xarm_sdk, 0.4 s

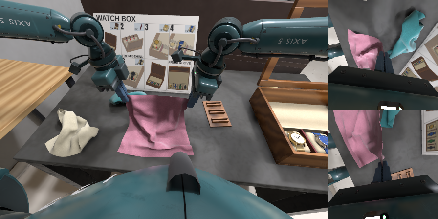R 425 -46 107, 0 20 -98, 100 1 0, 2. L 425 169 109, 0 -21 -98, 100 -3 1, 2. Base. Head 6 49. Camera 107 8 429, 66 7 -75, 10 -100 0
right.set_servo_cartesian([424.6, -46.1, 106.8, 179.8, -11.6, 90.4])
right.set_gripper_position(13)
left.set_servo_cartesian([425.4, 169.5, 109.2, 179.7, 12.0, 88.1])
left.set_gripper_position(13)
base.move(0.0, 0.0, 0.0)
head.move(5.7, 48.8)

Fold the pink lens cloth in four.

right.set_servo_cartesian([422.7, -46.2, 111.7, 179.7, -11.6, 90.3])
right.set_gripper_position(0)
left.set_servo_cartesian([422.9, 169.6, 115.1, 179.6, 12.0, 88.2])
left.set_gripper_position(0)
base.move(0.0, -0.1, 0.0)
head.move(5.8, 48.8)
